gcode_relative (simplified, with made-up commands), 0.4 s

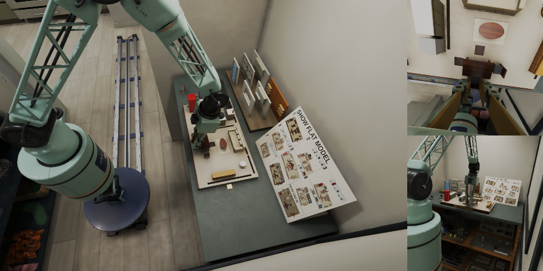R 631 -99 79, -28 2 -96, -8 -100 0, 25. Base. Camera 540 -605 949, 14 52 -84, 96 -28 -1

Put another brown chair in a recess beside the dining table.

G91 G1 X-0.1 Y0.0 Z-4.2 A0.0 B-0.4 C0.0 S16.2
